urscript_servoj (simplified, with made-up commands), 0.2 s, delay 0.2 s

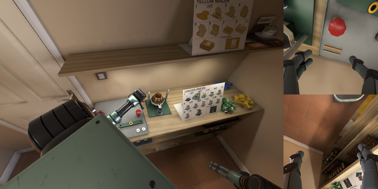R joints -8 10 120 9 -96 -85, 420 -270 1036, 25 0 -97, 0 100 0, 126, tips 0 -75 146, 12 74 147, -12 74 147. L joints -1 22 103 -1 -88 -19, 472 425 1021, 25 36 -90, -92 39 -10, 90, tips 0 54 146, 12 -53 147, -12 -52 147. Torso joints 945. Base. Head 41 48. Camera 112 52 1705, 50 44 -74, 66 -75 0
right: servoj([-0.1428, 0.1726, 2.0874, 0.1622, -1.6802, -1.4838])
right: rq_move(0)
right: set_thumb([0.000, -0.075, 0.146])
right: set_index([0.012, 0.074, 0.147])
right: set_middle([-0.012, 0.074, 0.147])
left: servoj([-0.0107, 0.3757, 1.7984, -0.0111, -1.5333, -0.3297])
left: rq_move(74)
left: set_thumb([0.000, 0.054, 0.146])
left: set_index([0.012, -0.053, 0.147])
left: set_middle([-0.012, -0.052, 0.147])
set_torso([0.945])
set_base([0.000, 0.000, 0.0000])
set_head([0.7234, 0.8362])

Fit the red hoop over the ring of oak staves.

right: servoj([-0.1425, 0.1718, 2.0870, 0.1607, -1.6802, -1.4843])
left: servoj([-0.2055, 0.7428, 1.7773, 0.4561, -1.4273, -0.0462])
left: rq_move(52)
left: set_thumb([0.000, 0.059, 0.145])
left: set_index([0.012, -0.058, 0.146])
left: set_middle([-0.012, -0.059, 0.146])
set_head([0.7212, 0.8366])
